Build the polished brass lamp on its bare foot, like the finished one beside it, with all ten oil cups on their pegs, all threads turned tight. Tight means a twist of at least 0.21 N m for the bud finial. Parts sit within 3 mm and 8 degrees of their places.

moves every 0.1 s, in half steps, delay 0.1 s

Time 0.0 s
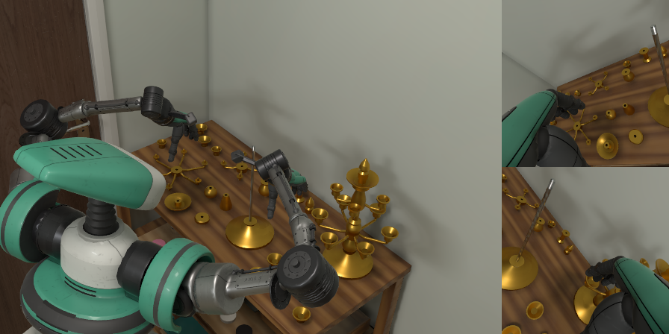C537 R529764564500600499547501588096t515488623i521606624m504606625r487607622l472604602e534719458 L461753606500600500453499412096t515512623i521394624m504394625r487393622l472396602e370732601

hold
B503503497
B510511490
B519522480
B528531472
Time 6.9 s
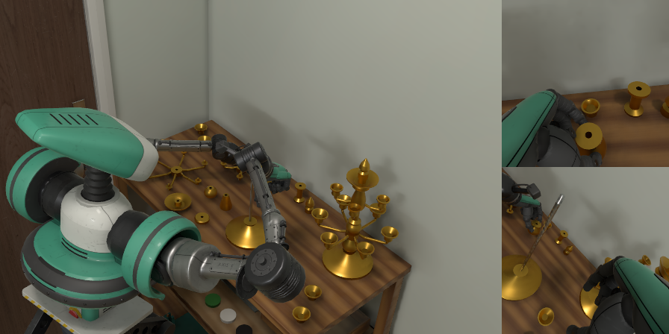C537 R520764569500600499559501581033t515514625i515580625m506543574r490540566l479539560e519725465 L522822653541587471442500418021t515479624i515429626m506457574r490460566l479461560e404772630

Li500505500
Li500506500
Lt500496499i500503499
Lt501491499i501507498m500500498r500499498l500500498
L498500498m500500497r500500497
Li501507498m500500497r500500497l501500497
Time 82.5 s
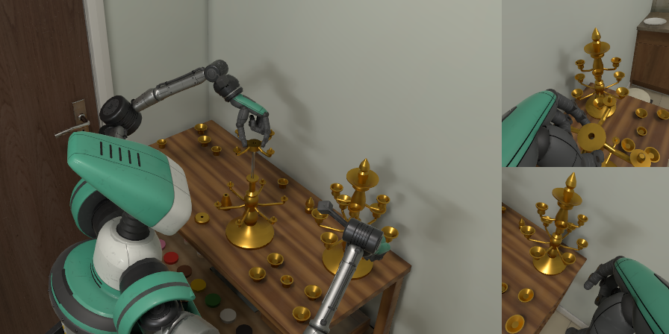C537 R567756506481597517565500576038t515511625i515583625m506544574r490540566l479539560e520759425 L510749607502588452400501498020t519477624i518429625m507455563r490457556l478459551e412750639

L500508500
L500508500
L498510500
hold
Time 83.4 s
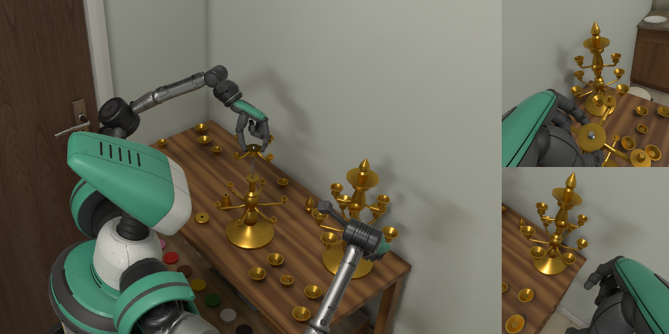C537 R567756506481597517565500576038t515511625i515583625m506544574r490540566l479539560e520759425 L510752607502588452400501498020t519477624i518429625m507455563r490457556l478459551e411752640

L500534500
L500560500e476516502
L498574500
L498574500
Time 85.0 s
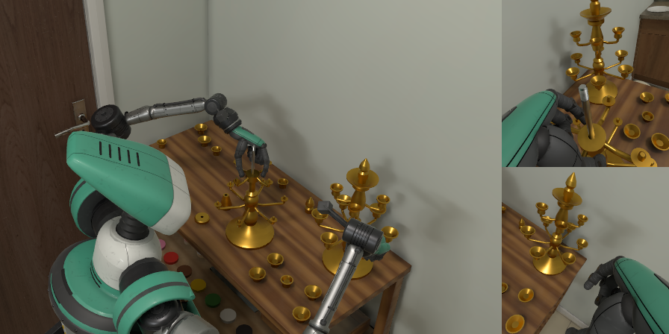C537 R567756506481597517565500576038t515511625i515583625m506544574r490540566l479539560e520759425 L509775607502587452400501497031t519485625i518422626m507456565r490458557l478460552e404759640

L494482506502494500500m500500506l500500503
L487462511502486500500i499500500r500502503
L476442524502476500500r500502503l500500502
L467428539502472500500r500501503
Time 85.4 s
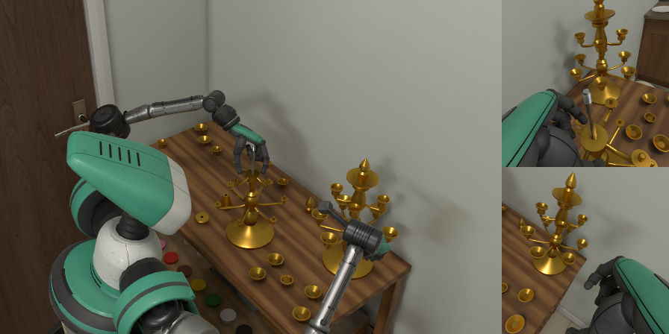C537 R567756506481597517565500576038t515511625i515583625m506544574r490540566l479539560e520759425 L509771608504588452400501492033t516487625i515420626m507457573r490460562l478461557e403759640

L459432559504470500500l500500502
L456448573504470502500r500499501
L453482585502472502500r500499501l501500501
L455514587502478502500r500499501
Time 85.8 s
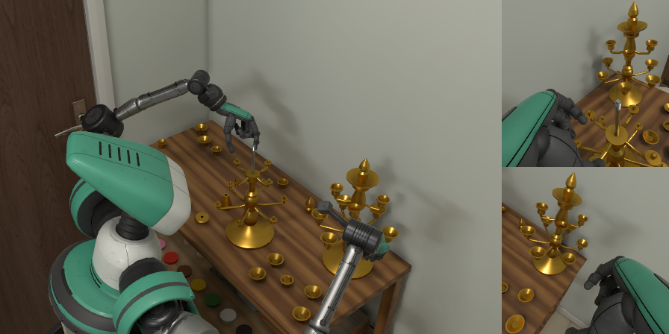C537 R567756506481597517565500576038t515511625i515583625m506544574r490540566l479539560e520759425 L501758620514589456404501472034t516487625i515420626m507457574r490460565l478461559e398758639

L460550579504482502500
L467572568504486502500
L474590550504490502500
L481598537504496504500
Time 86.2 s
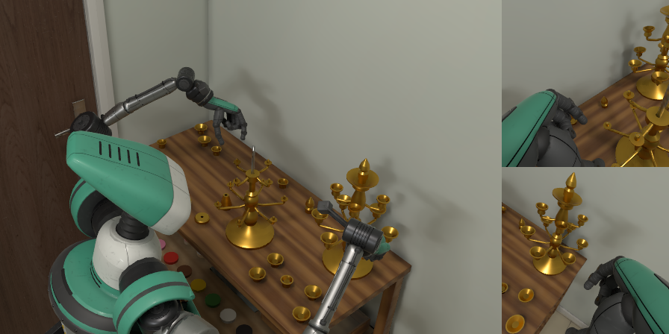C537 R567756506481597517565500576038t515511625i515583625m506544574r490540566l479539560e520759425 L493767636518590460409500459034t516487625i515420626m507457574r490460566l479460559e388765637

L486604521504502504500l500501500e465526485
L491606509504506502500e471524488
Re502504504 L496608498506512502500e481522490
L499606488506518502500
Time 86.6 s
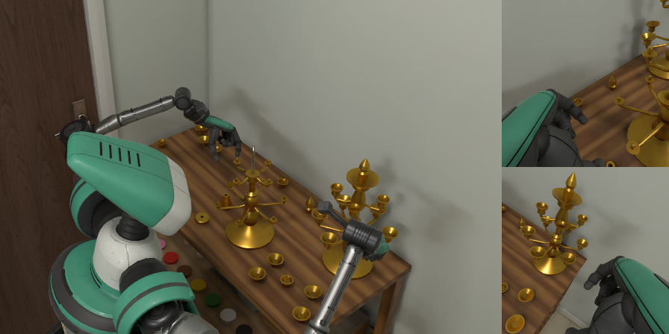C537 R567756506481597517565500576038t515511625i515583625m506544574r490540566l479539560e520759426 L490788641516591462409499459034t516487625i515420626m507457574r490460566l479461559e381770634

L502602478504526502500
L504592474504528502500
L504572476504526502500
L504550480502520500500
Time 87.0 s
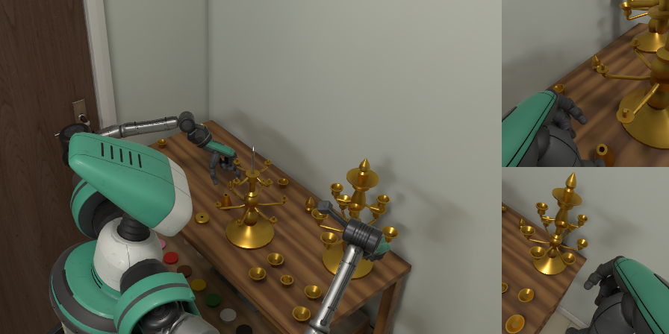C537 R567755506481597517565500576038t515511625i515583625m506544574r490540566l479539560e520759426 L490809638508592463403499474034t516487625i515420626m507457574r490460566l479461559e380772634

L501526490
hold
L498498500500500500500
L500498500
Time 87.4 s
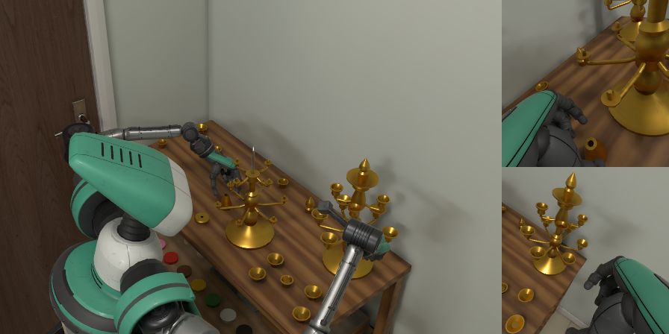C537 R567756506481597517565500576038t515511625i515583625m506544574r490540566l479539560e520759426 L490816635505593463401499483034t516487625i515420626m507457574r490460566l479461559e381772634

L500502500
L500520502
L498538504
L500552504
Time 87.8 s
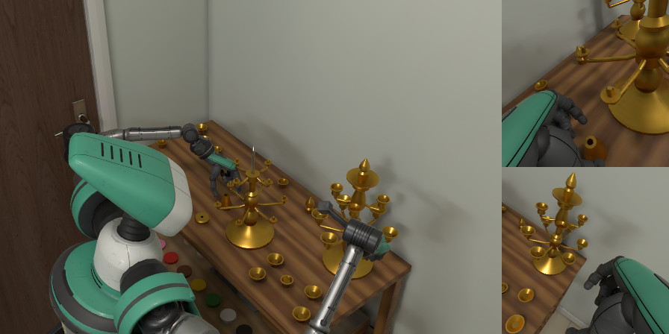C537 R567756506481597517565500576038t515511625i515583625m506544574r490540566l479539560e520759426 L490818635505593463401499483034t516487625i515420626m507457574r490460566l479461559e381772634

L500556502t499497500i500503500
L500546500t499495500i500505500
L500532500i500505500
L500514500t500495500i500505500
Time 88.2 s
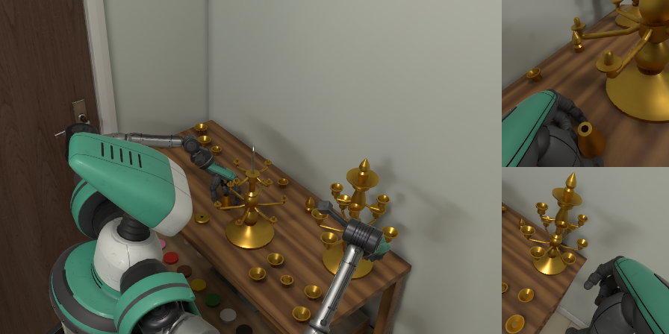C537 R567756506481597517565500576038t515511625i515583625m506544574r490540566l479539560e520760426 L490829636505593463401498483028t515484625i515424626m507457574r490460566l479461559e382772635

Li500505500
L498508500500500502500t500495500i500506500
Lt500495500i500506500
Lt499494500i500507500
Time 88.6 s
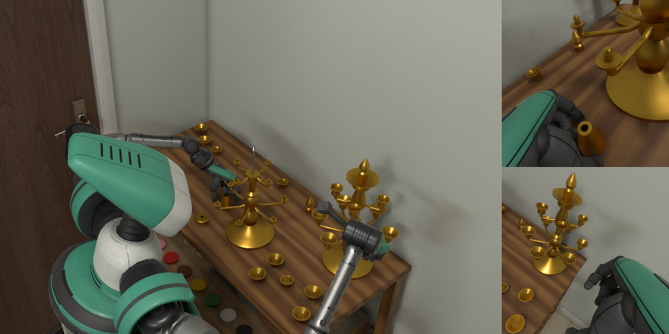C537 R567756506481597517565500576038t515511625i515583625m506544574r490540566l479539560e520759426 L490829636505593463401499483025t516482625i515427626m507457574r490460566l479461559e382772635

Lt499500500i500507500
Li500505499
Lt501485497i502516496m500500499r500500499l500500499
Lt502471492i504528490m500500497r500500497l501500498
Lt503460485i506536484l501500497
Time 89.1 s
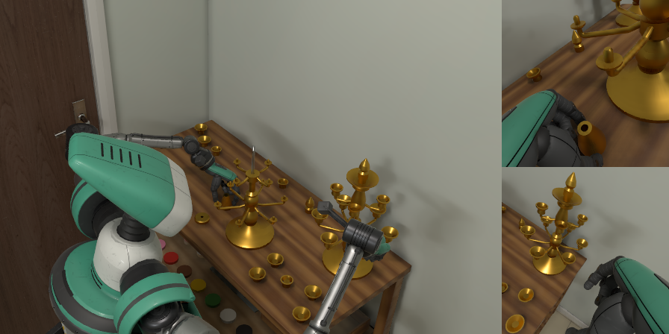C537 R567756506481597517565500576038t515511625i515583625m506544574r490540566l479539560e520760426 L490829636505593463401499483021t516480625i515431626m507457573r490460565l479461559e382772635

Lt503462486m500500497r500500497
Lm500500497r500500497l501500497
L498504500i506536484m500500497r500500497
L502488502500502502500m500500497r500500497l500500498
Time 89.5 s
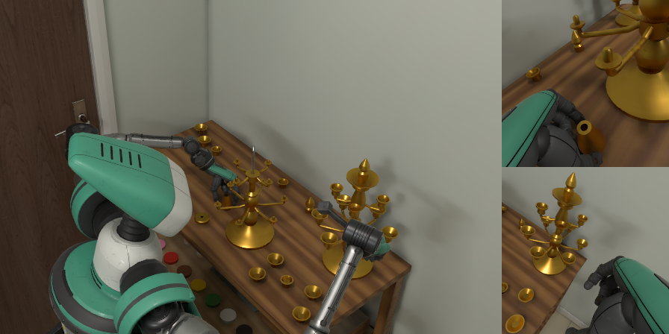C537 R567756506481597517565500576038t515511625i515583625m506544574r490540566l479539560e520759426 L490829636505593463401499483019t516478624i515431625m507456569r490460561l480461555e382772635

L508464505500504502500m500500497r500500497l500500498
L517430509500504500500
L521406512500506500500m500500497r499499498l500499498
L525394512500506500500
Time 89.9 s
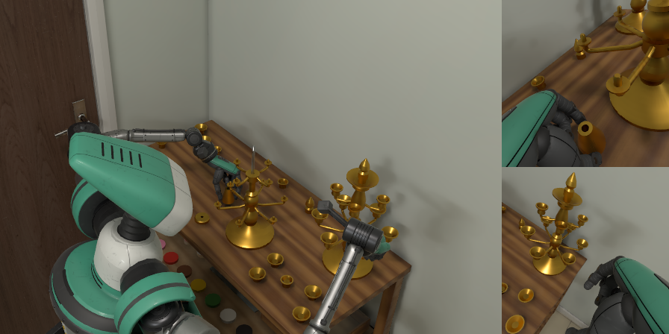C537 R567756506481597517565500576038t515511625i515583625m506544574r490540566l479539560e520760426 L492820637503593463401498486019t515478624i516431625m507456566r491460558l479461553e384771635

L529394508500506500500
L534396501m500499499r500499499l500499499
L537396493498504500500
L539396485
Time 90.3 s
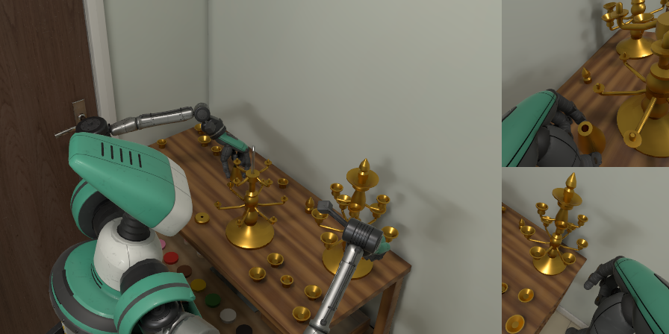C537 R567756506481597517565500576038t515511625i515583625m506544574r490540566l479539560e520759426 L499799639502593463401498489020t515478624i516431625m507456563r490459557l478460551e391768638

Re502500500 L540398479t505463486r500498499l500499500e551466510
L538402473
L537402467
L533406461500498500500
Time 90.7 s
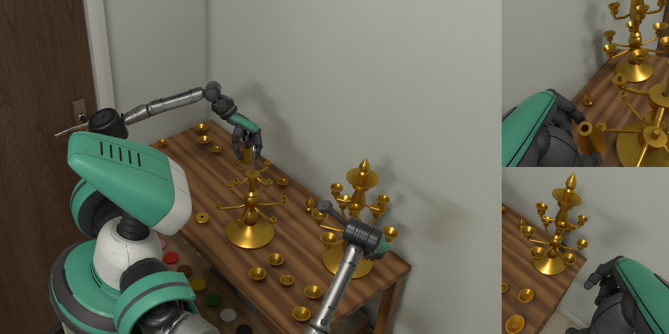C537 R567755506481597517565500576038t515511625i515583625m506544574r490540566l479539560e520759426 L507778634502593462401498490020t515478624i516431625m507455563r490457556l478458551e402762640

L534404457500496500500e548458496
L530408450500494500500
L525410444500494500500
L517418437500494500500
